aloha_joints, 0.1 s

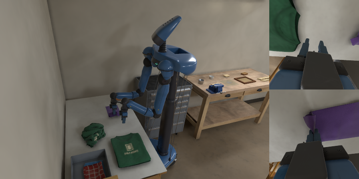R joints -12 8 94 0 -102 8, 474 -128 46, -1 0 -100, 8 -100 0, 6. L joints -15 0 119 0 -114 16, 417 125 126, 7 -2 -100, 1 -100 2, 35. Torso joints 749. Base. Camera 666 1447 1206, -23 -85 -48, -97 24 3
[-0.263, -0.006, 2.074, 0.002, -1.991, 0.271, 0.38, -0.218, 0.136, 1.645, 0.002, -1.786, 0.139, 0.06, 0.749, 0.000, 0.000, 0.000]

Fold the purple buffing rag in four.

[-0.263, -0.006, 2.074, 0.002, -1.991, 0.271, 0.38, -0.217, 0.136, 1.645, 0.003, -1.786, 0.139, 0.05, 0.749, 0.000, 0.000, 0.000]
